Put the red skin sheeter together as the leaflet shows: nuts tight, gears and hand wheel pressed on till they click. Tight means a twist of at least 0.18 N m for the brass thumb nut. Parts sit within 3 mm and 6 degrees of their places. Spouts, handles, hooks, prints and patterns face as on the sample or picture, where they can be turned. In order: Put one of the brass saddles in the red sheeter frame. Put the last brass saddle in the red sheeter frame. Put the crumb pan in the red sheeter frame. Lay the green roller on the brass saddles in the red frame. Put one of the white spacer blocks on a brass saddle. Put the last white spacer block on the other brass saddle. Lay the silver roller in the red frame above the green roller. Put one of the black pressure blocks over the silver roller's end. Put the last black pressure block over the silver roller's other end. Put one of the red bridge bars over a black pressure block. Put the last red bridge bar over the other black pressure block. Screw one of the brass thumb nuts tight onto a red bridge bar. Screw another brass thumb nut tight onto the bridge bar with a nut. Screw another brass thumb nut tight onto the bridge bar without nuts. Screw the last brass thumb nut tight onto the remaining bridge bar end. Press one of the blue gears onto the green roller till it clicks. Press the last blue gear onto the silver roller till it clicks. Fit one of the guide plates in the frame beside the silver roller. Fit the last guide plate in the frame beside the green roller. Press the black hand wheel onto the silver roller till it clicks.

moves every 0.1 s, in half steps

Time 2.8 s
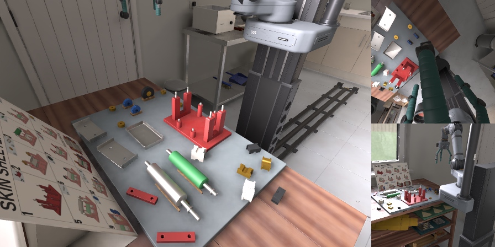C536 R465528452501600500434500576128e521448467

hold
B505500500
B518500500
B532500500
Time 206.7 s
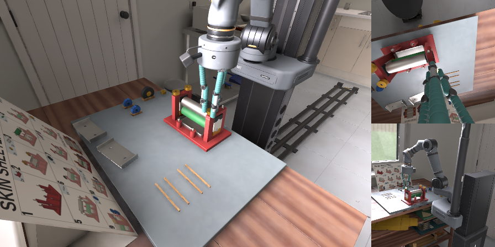C536 R519579377500600500594500467023e549479421

R498498500502572502510
R498498500502544502500
R498498500502520502500
R502500500500508500500
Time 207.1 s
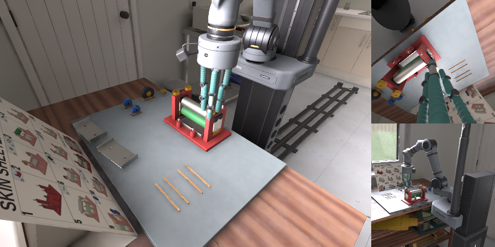C536 R519579377499600500575501434034e550479420

hold
hold
hold
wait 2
R500500500500472500500
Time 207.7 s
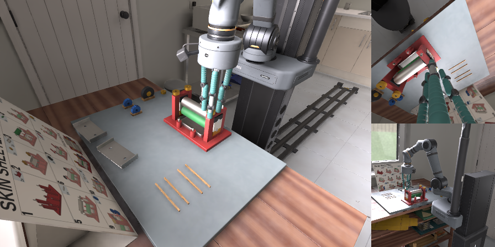C536 R519579377499600500575501434034e551479420

R500500500502442500500
R500500500502416500500
R500500500500400500500
R500500500500392498500
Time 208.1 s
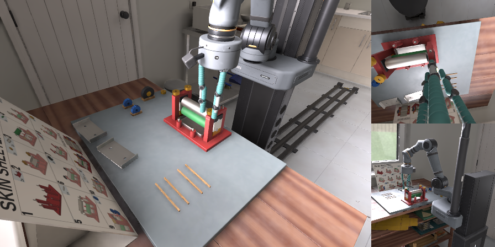C536 R519579377499600501599501486034e549479421

R500500500500390498500
R500500500500392500500
R500500500500392500500
R500500500500390500500
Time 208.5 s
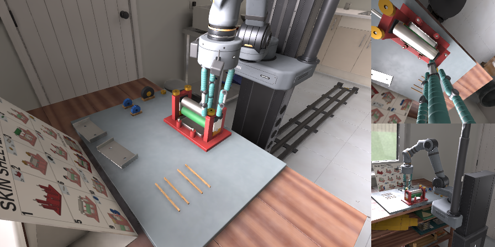C536 R519579377500600501577500563034e547479422

R498500500500390498500
R500500500502392498500
R500500500502392500500
R500500500500390500500
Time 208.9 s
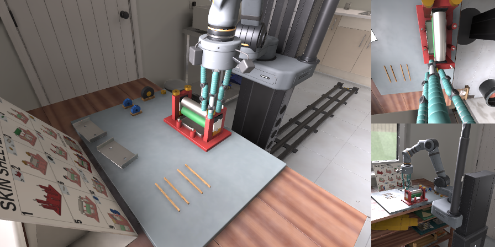C536 R519579377500600501506499600034e544479423

R500500500500390498500
R500500500500392498500
R500500500500392500500
R500500500500390500500
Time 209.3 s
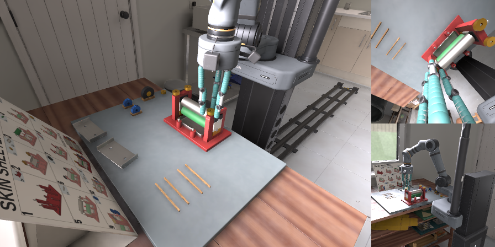C536 R519579377500600501431499572034e542479424

R500500500502390500500
R500500500502392500500
R500500500502392498500
R500500500500390498500
